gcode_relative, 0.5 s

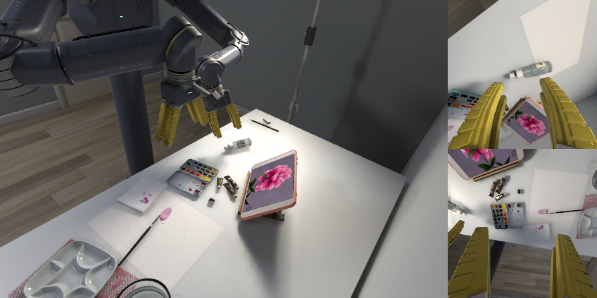R 577 -354 239, 0 0 -100, -15 -99 0, 110. L 578 -66 86, 42 -3 -91, 57 79 24, 66. Camera 925 -829 637, -34 72 -61, 88 47 6

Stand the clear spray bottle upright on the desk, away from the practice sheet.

T2 G91 G1 X3.6 Y0.1 Z-2.2 A11.6 B6.4 C-14.5 S65.7
